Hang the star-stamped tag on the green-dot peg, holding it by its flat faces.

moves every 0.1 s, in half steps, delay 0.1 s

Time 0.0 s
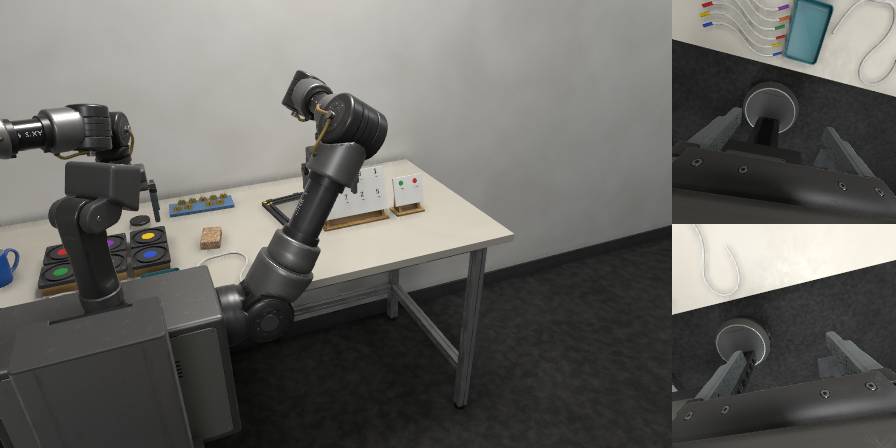C528 R496636537500600500593500535110e507572475 L383633499500600500593500536110e346564436

hold
R500496500 L500496500
R500486500e500486500 L500486500e500486500
R499472498e503472500 L500474500e498472501
R499460498e502460499 L499460498e498460501
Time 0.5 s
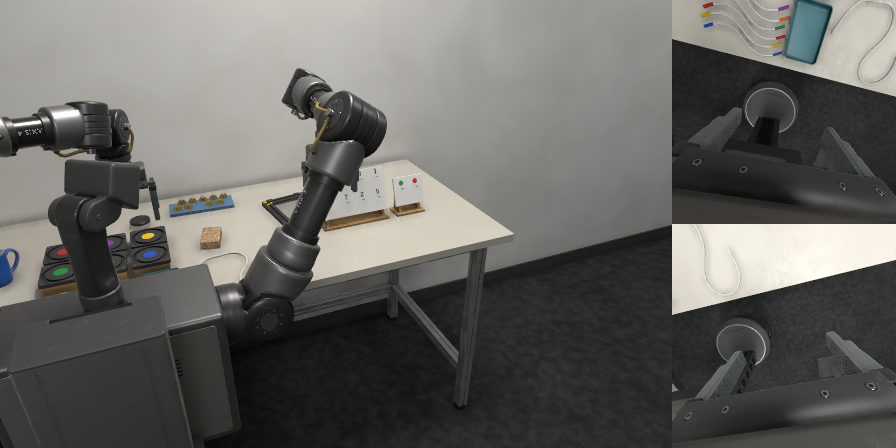C528 R496633537500600500594500535110e506571475 L383630499500600500593500536110e346563436

R499450498e494454499 L499450498e502456496
R500442500e489450498 L500442500e505454494
R500450500e493454500 L500450500e503456498
R500456500e498456501 L500456500e500458500
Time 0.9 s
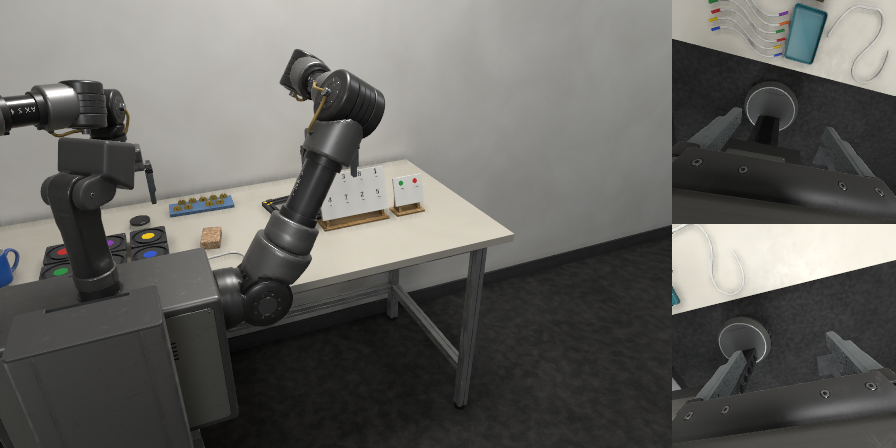C528 R496623537500600500594500535110e505562474 L383620499500600500593500536110e346554436

R500458500e500458500 L500458500e500456500
R500458500e500456500 L500458500e500456500
R500458500e500458500 L499458498e500456500
R499458498e501458502 L499458498e498458501
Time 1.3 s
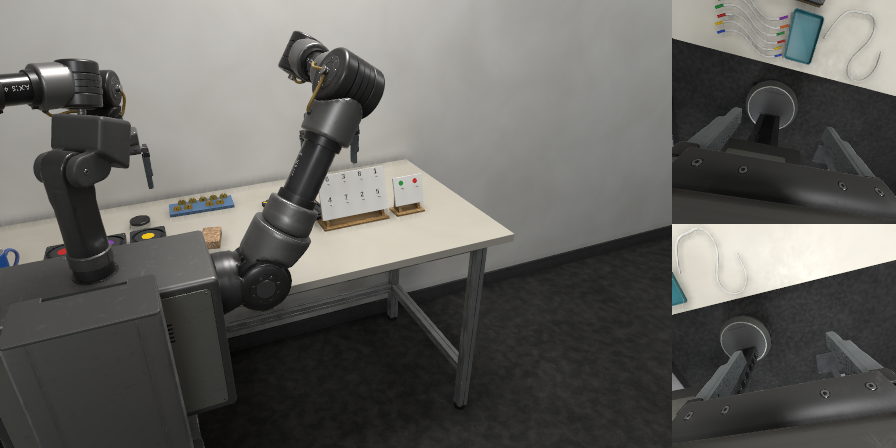C528 R496614537500600500593500535110e505553474 L383611499500600500593500536110e347545436

R500460500e503460500 L499460498e498458501
R500458500e503458500 L500458500e500458500
R500456500e500456500 L500458500e500456500
R500456500e500456500 L500456500e500456500
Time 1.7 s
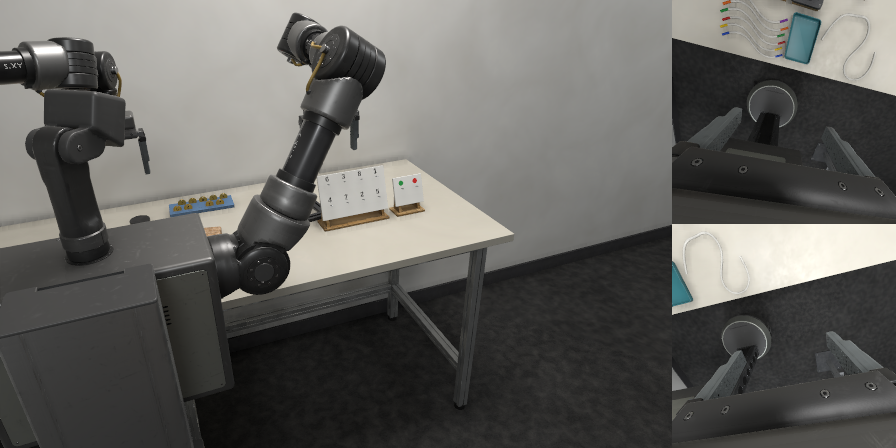C528 R496605537500600500594500535110e505544474 L383602499500600500593500536110e346536436

R499462498e504460499 L499462498e497458502
R499470498e511464502 L500470500e495460506
R500484500e508478501 L500484500e496474505
Re504492502
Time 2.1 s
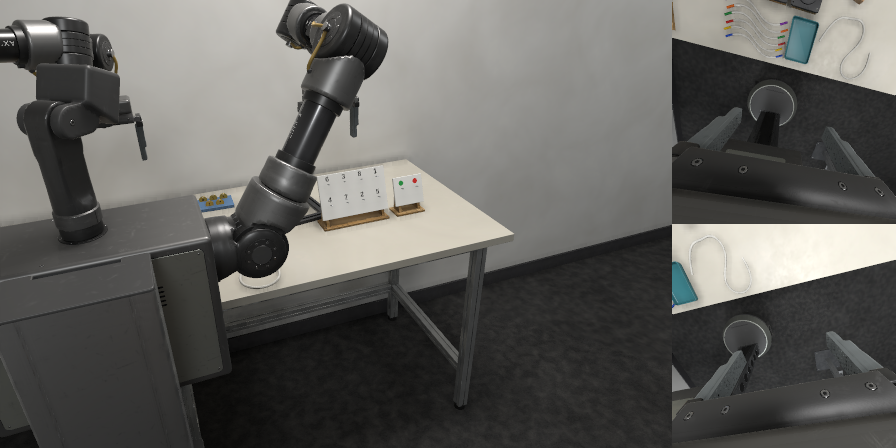C528 R495598537500600500594500535110e506536474 L383595499500600500593500536110e346527436

R500500500
hold
hold
hold
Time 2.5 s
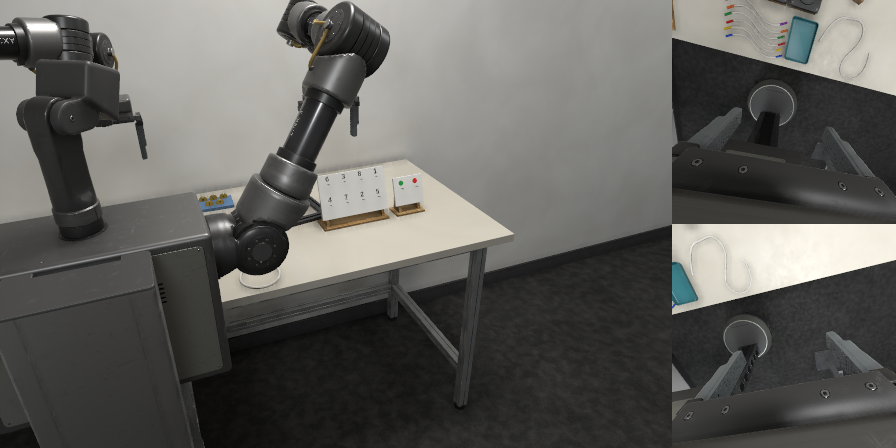C528 R496598537500600500593500535110e507535475 L383595499500600500593500536110e346526436

hold
B500500496
B500500488
B500500480
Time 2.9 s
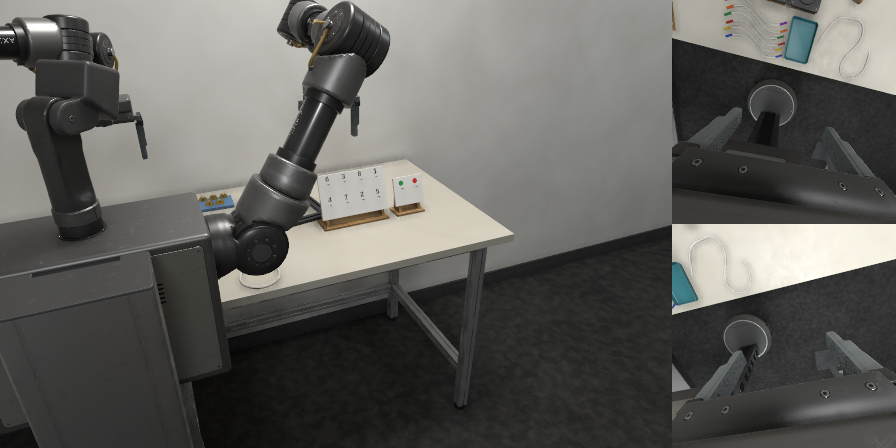C528 R496598536500600500594500535110e507535474 L384595499500600500594500535110e346526437

B500500472
R503500498 B500500465
B500500457
L503500500 B500500452
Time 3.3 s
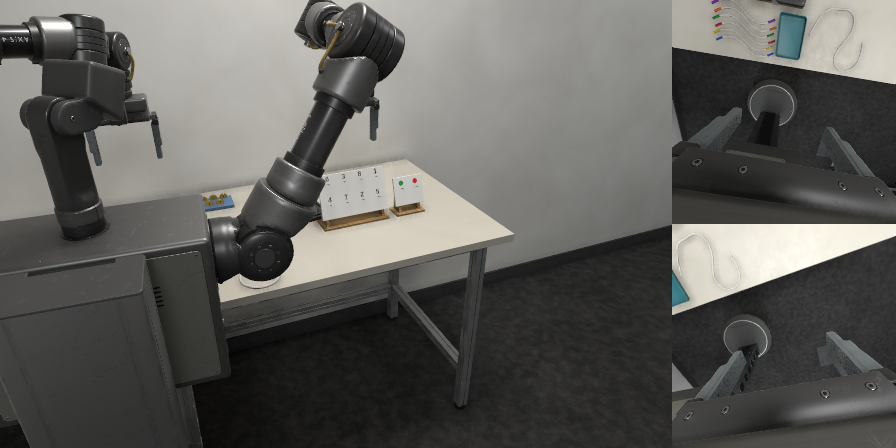C528 R508598527500600500597500526110e512535466 L393595501500600500596500526110e348526441

B500500446
R502498499 B500500439
B500500434
B500500429
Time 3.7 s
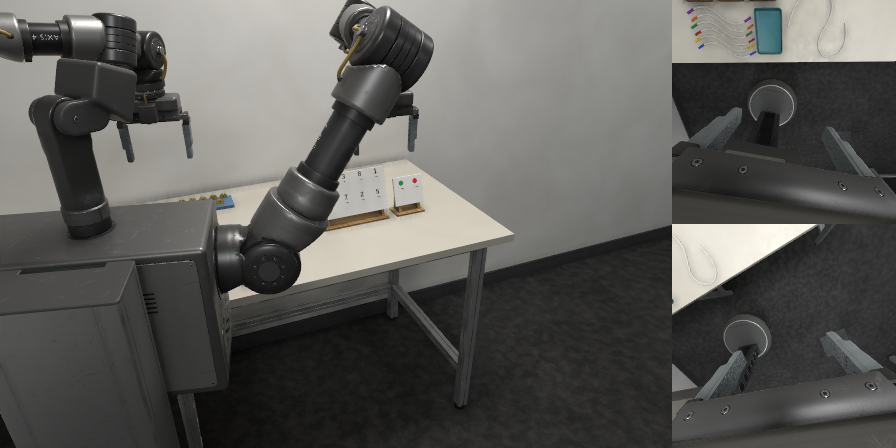C528 R528598509500600500600500509110e521535448 L409595502500600500600500510110e355526451

R500500497 B500500425
B500500422
L500498497 B500500421
B500500418
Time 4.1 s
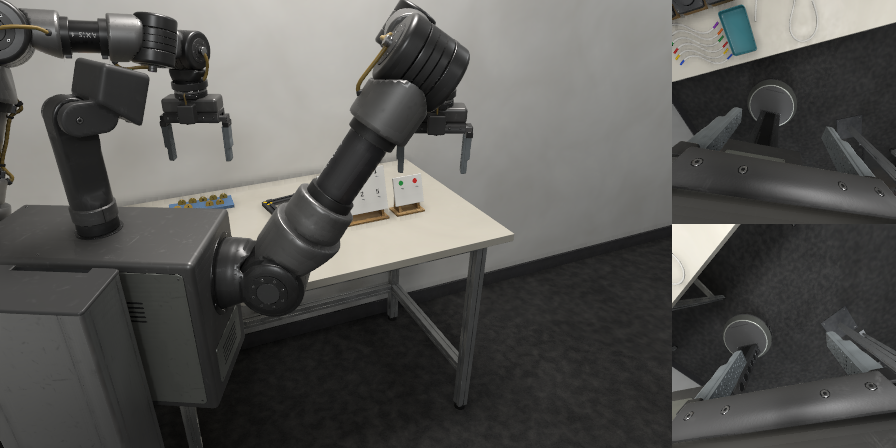C528 R548598478500600500599500486110e528535422 L431595499500600500599500487110e367526461

B500500417
B500500416
B500500416
B500500418
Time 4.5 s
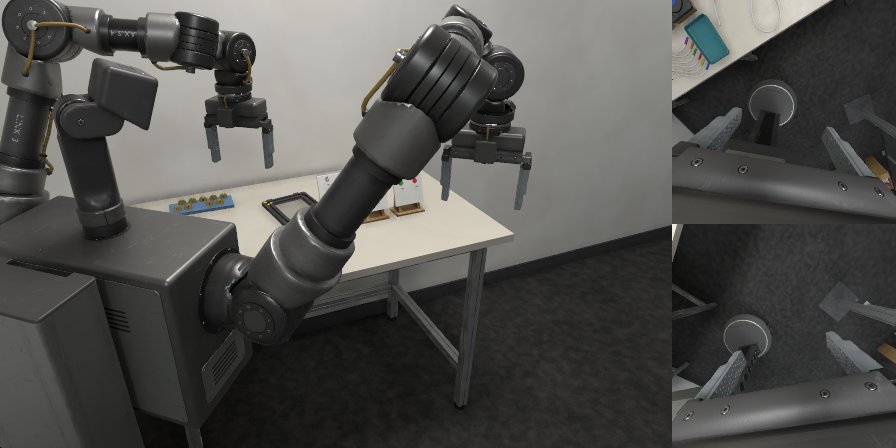C528 R562598441500600500593500462110e528535391 L454595490500600500593500463110e382526469

B500500418
B500500421
B500500425
B500500429
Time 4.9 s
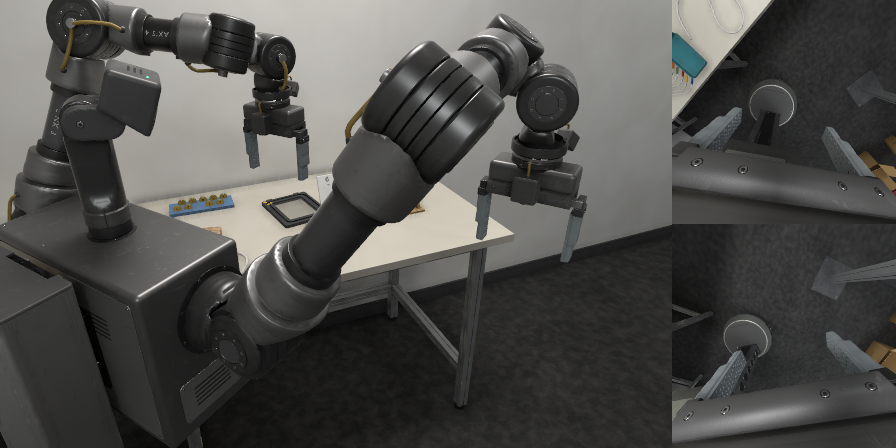C528 R566598403500600500581500441110e521535363 L473595476500600500581500442110e398526474

L498500501 B500500434
B500500439
B500500445
R500498503 B500500451
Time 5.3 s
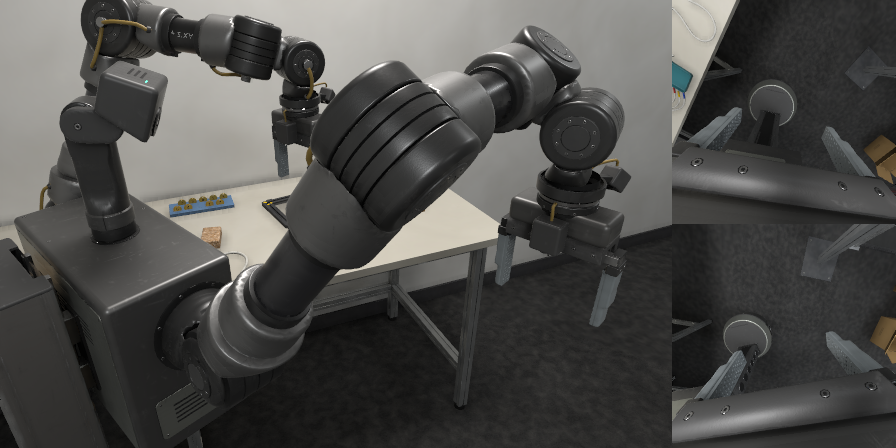C528 R563598372500600500568500427110e510535341 L485595462500600500568500427110e412526474

B500500457
B500500466
R498500504 B500500473
B500500481
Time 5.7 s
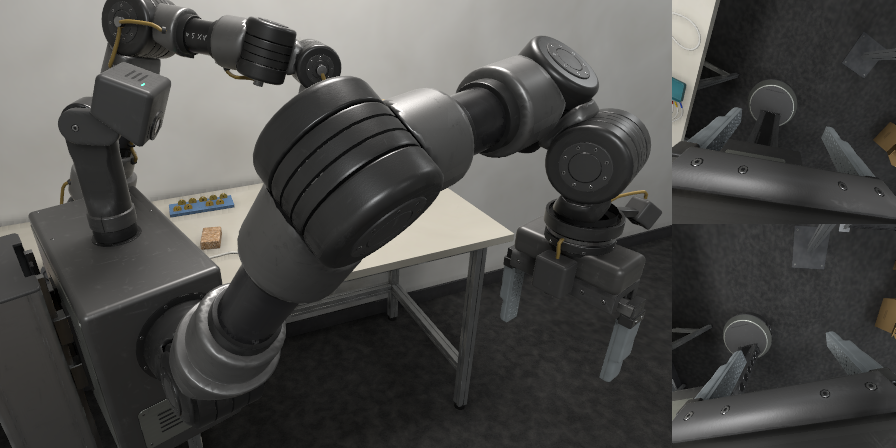C528 R558598354500600500559500419110e501535328 L492595452500600500559500419110e421526473

L498500504 B500500488
R500500503
B504500502
B511500507
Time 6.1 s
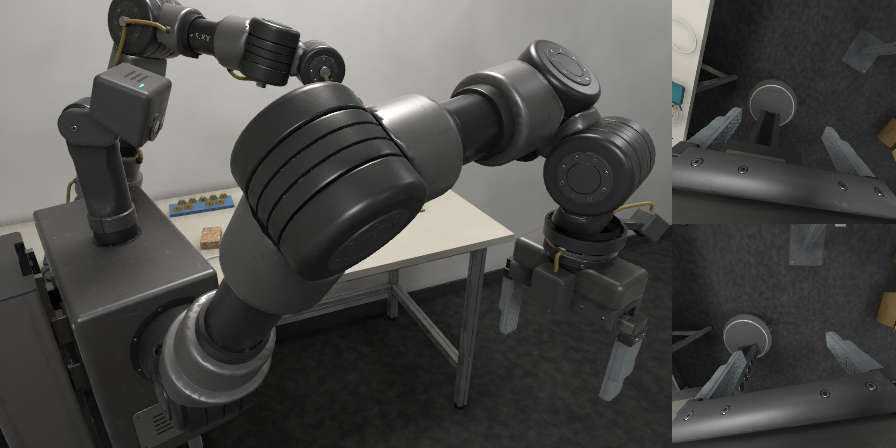C528 R556598350500600500556500417110e498535324 L493595450500600500556500417110e424526473

B519500512
B526500517
B533501521
R505500506 B539501525
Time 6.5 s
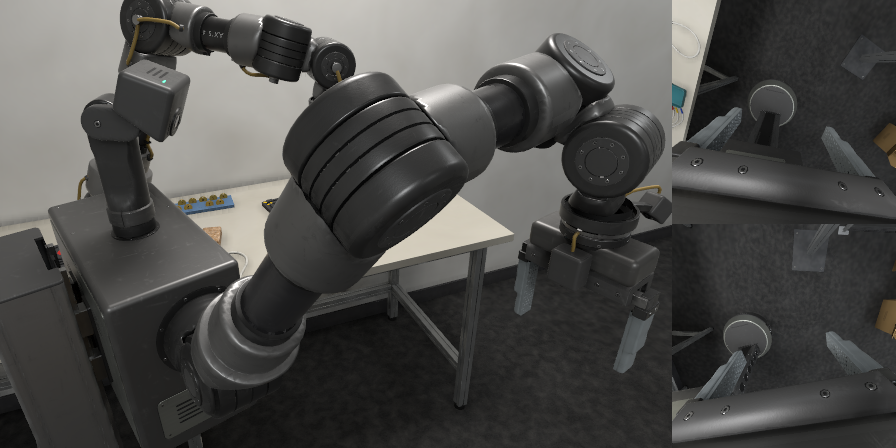C528 R565598361500600500559500419110e506535331 L498595458500600500560500420110e428526477

B545501526
L500500503 B551501530
B556502534
B562502538
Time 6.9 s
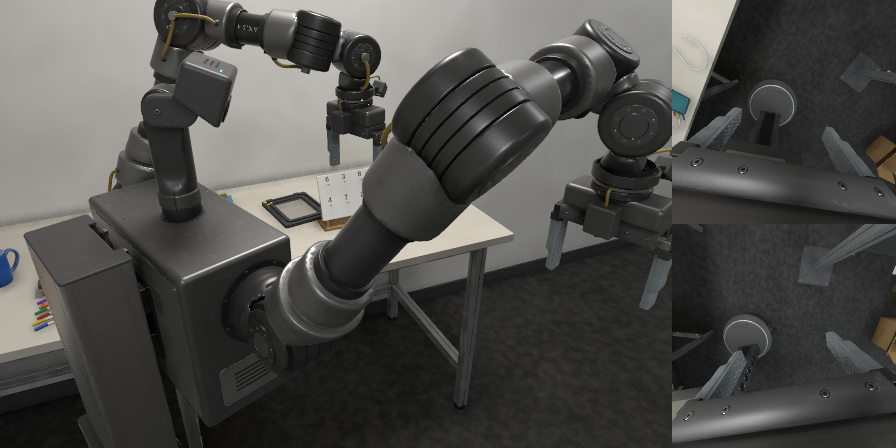C528 R585598387500600500566500425110e527535351 L510595478500600500566500425110e437526490

B565502538
L500502507 B567502540
B569503542
B572503544
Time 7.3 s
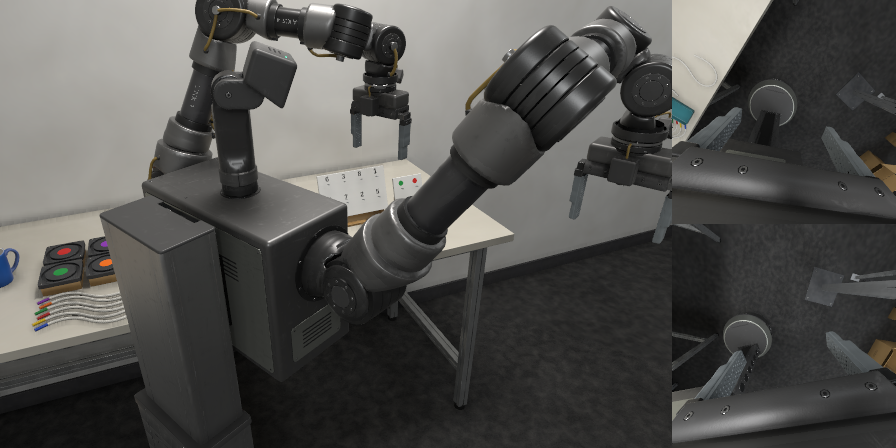C528 R609598426500600500575500433110e555535383 L523595508500600500575500434110e449526510

B572503542
B573503543
R501500504 B571503542
B569503541
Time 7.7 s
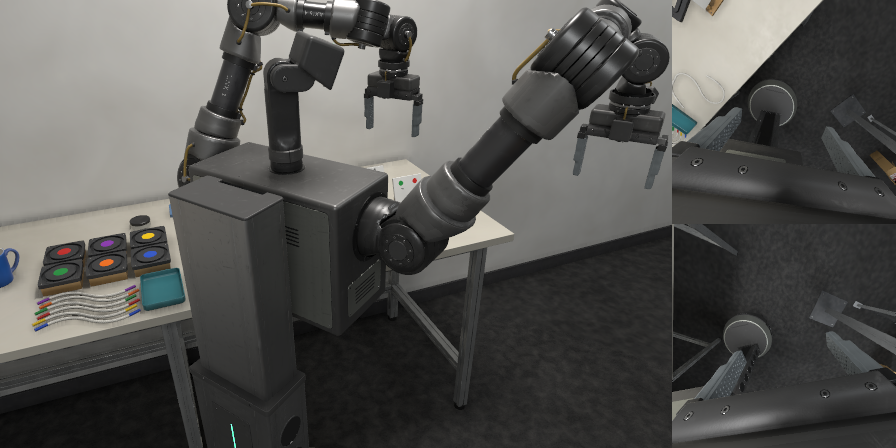C528 R629598472500600500583500444110e581535422 L533595542500600500583500444110e459526534

B567503539
B564502537
B561502535
B556502534
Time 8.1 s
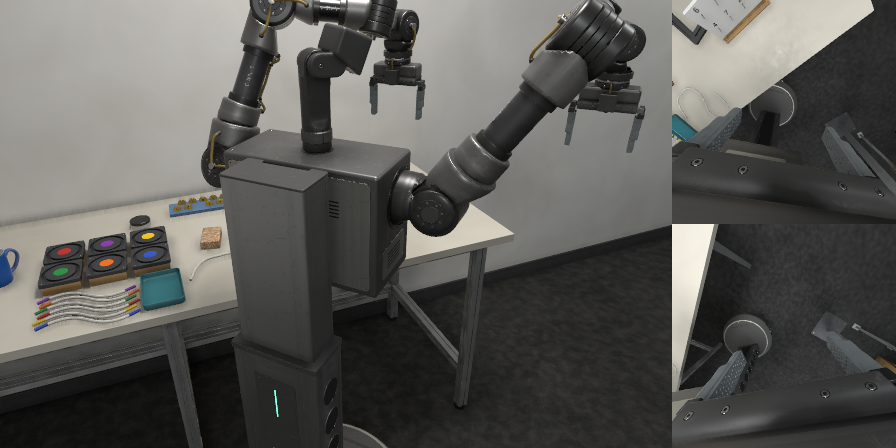C528 R642598515500600500589500454110e601535461 L538595573500600500589500454110e466526557

B550502531
L498498497 B545502526
B538501522
B532501518
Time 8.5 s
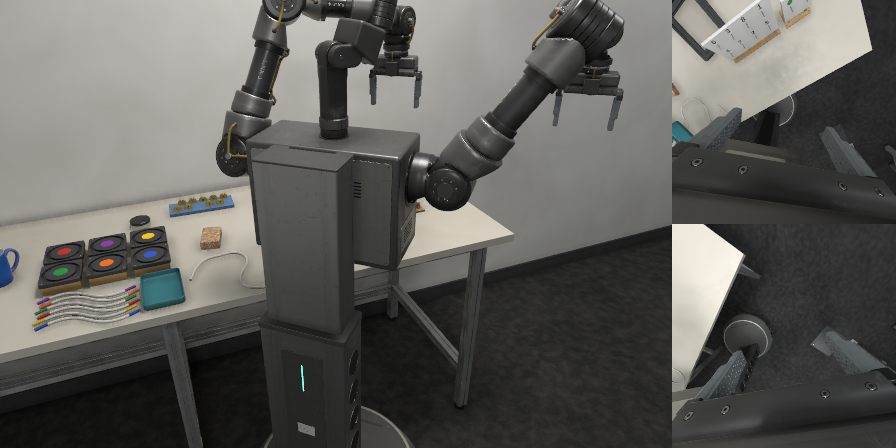C528 R648598550500600500593500462110e613535493 L540595598500600500593500463110e469526575

R498498491 B525501515
L500500497 B518501510
B511501505
hold
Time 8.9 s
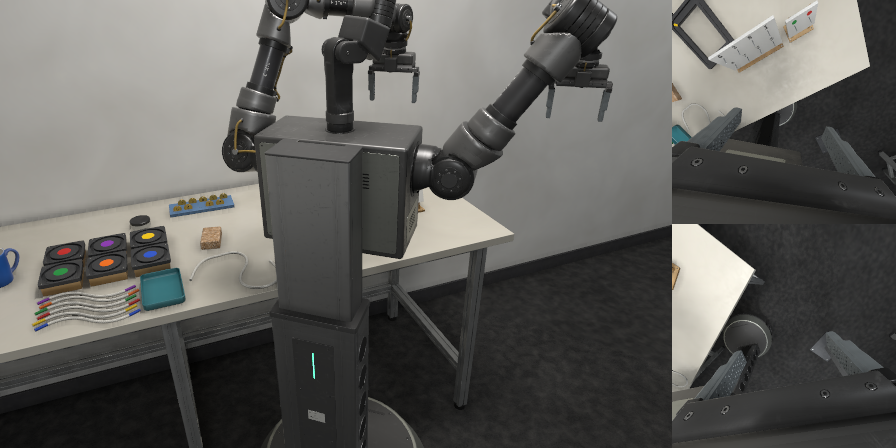C528 R650598565500600500594500466110e618535509 L540595609500600500594500466110e470526585

hold
hold
hold
hold
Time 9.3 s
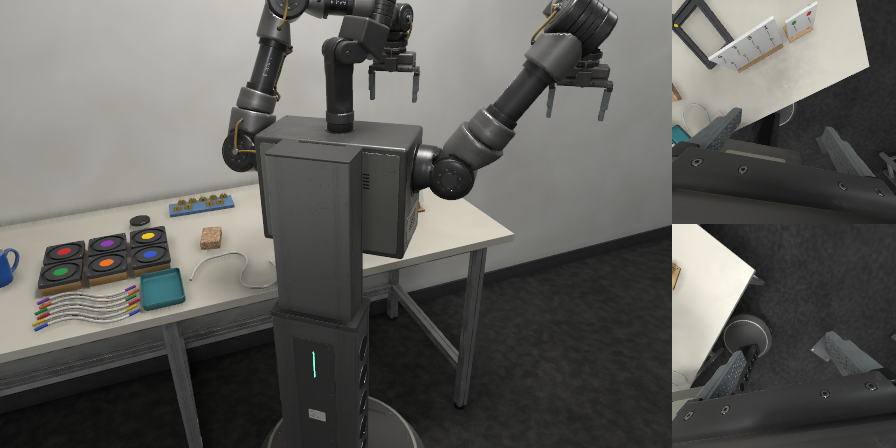C528 R650598564500600500594500466110e618535510 L540595608500600500594500466110e471526586

hold
hold
hold
L476508508499492498495 B500500500
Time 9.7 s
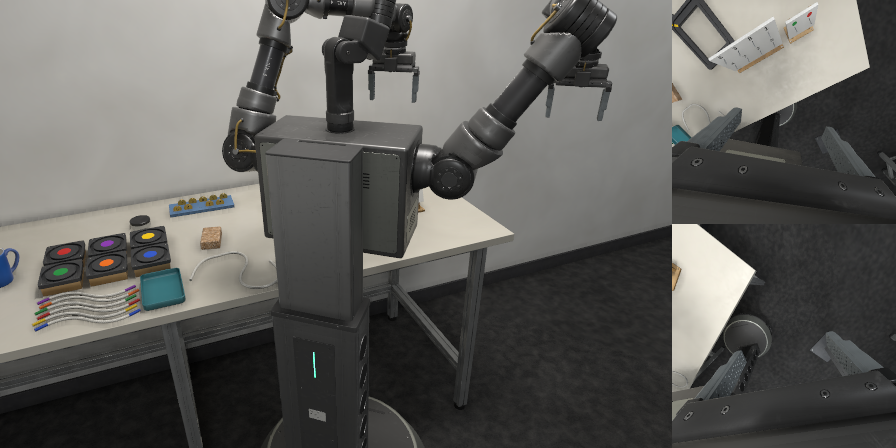C528 R650598565500600500594500466110e618535510 L540595609500600500594500467110e471526586

L448518521499482498486
L422528533498472497500
L407534540496466495492
L400538543495464496500
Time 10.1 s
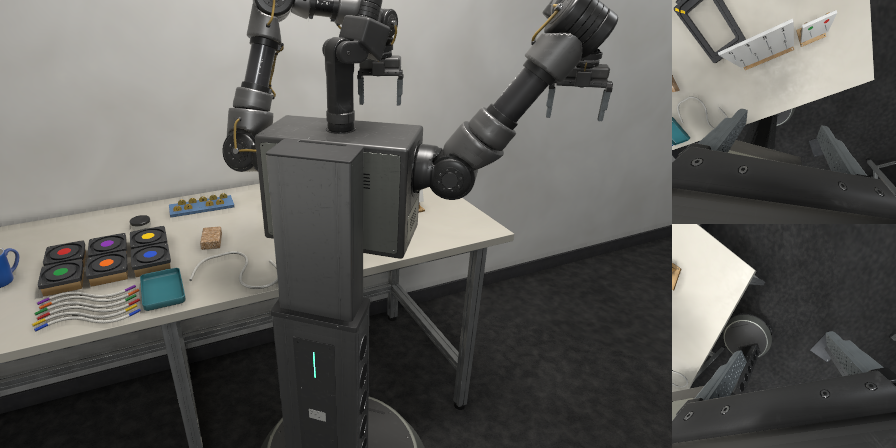C528 R650598565500600500594500466110e618535510 L529600613502600499598498481089e462526592

L400538540495464496491
L406540538496464498500e406522555
L406542538496464498491e406532558
L406546541496464498500e404542559
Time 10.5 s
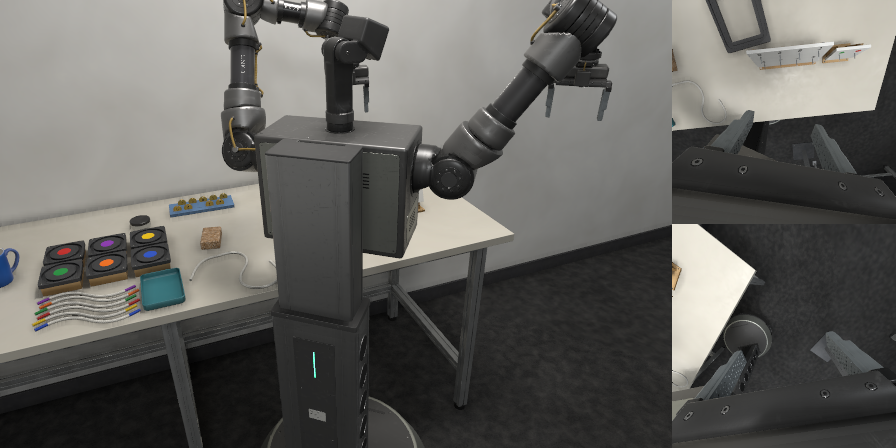C528 R650598564500600500594500466110e618535510 L508608622505600496600495507072e441528604

L404546542496464495492e402550553
L406546541498464497500
L404546539496464498491e407550532
L408546537496464498500e409554528
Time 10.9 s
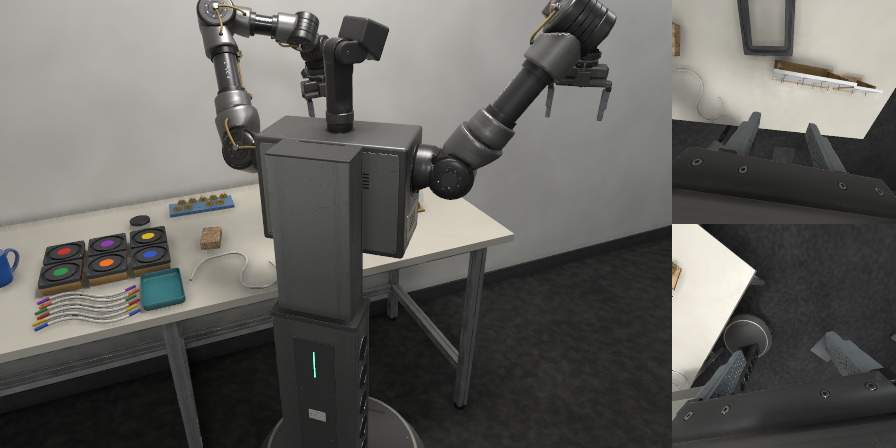C528 R650598565500600500594500466110e618535510 L488618631510599495594492533055e421538615

L409548538496464498492e407568530
L406552541496464498500
L406552541498464497491
L407552540498464497500
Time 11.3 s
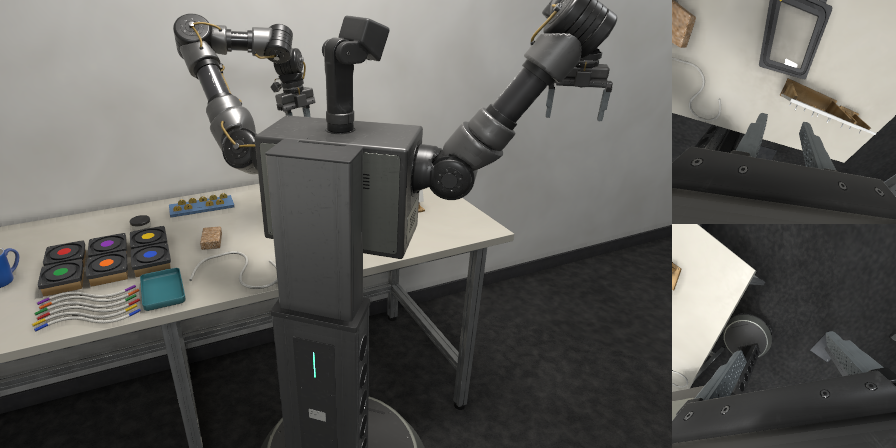C528 R650598565500600500594500466110e618535510 L469628639513599495582492556038e402551620

L406552538498464497491
L409550538496464498500
L410552540496464498500e432558483
L410554540498464497500e437558480
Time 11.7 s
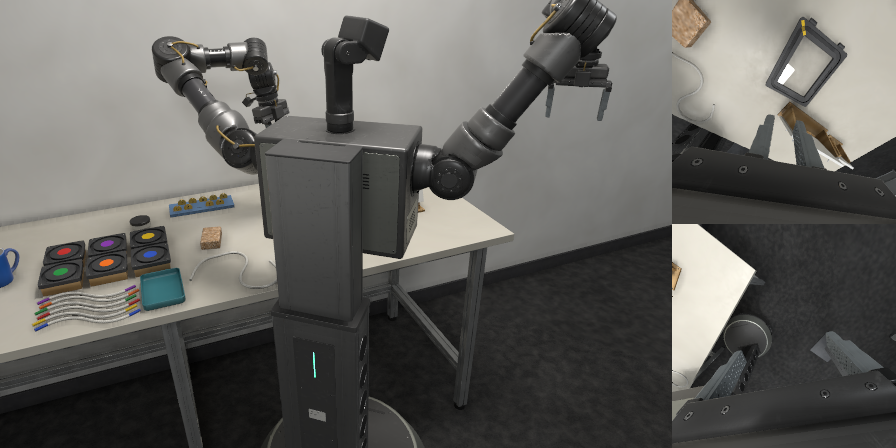C528 R650598565500600500594500466110e618535510 L450639647517598496565492576027e385565619

L410552540498464497500
L408554541498464497500
L408554541498464497500
L408556541496464498500
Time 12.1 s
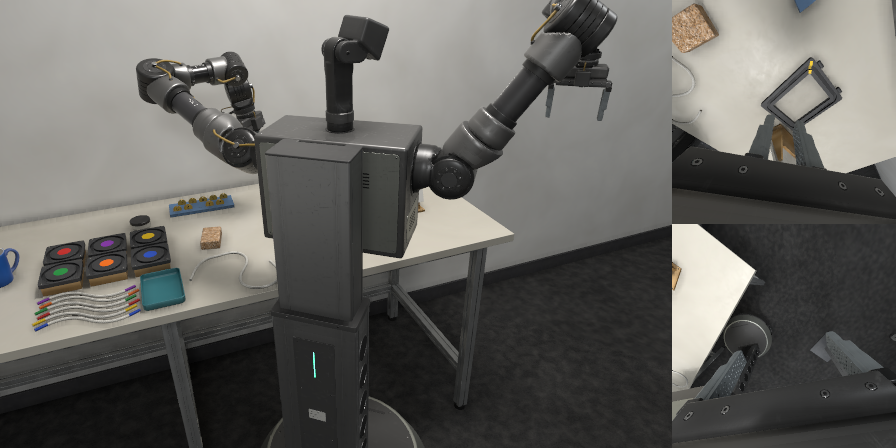C528 R650598565500600500594500466110e618535510 L431650655521598498543492590027e373579615

L411556542496462498500
L411556542498464497500
L410556543498464497500
L408558541498464497500
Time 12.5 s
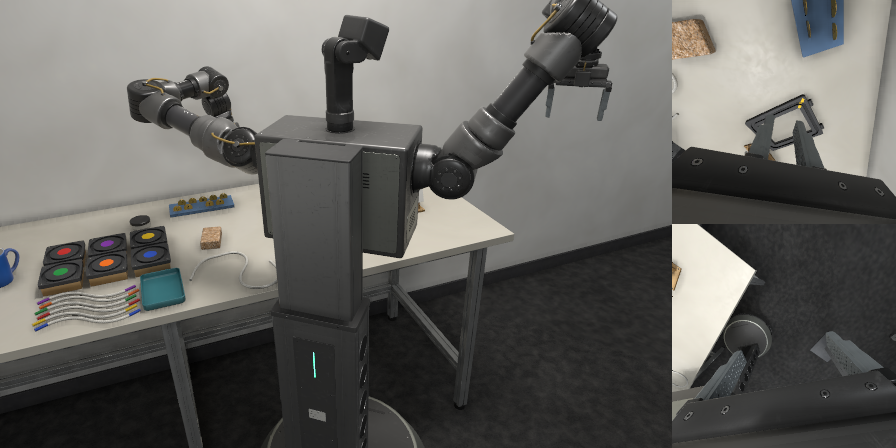C528 R650598565500600500594500466110e618535510 L413662663524597501518495598027e365591611

L411558542498464497500e487544492
L411560542498462497500e489542496
L413558540499464498500e497534502
L411560542499462498500e504524509
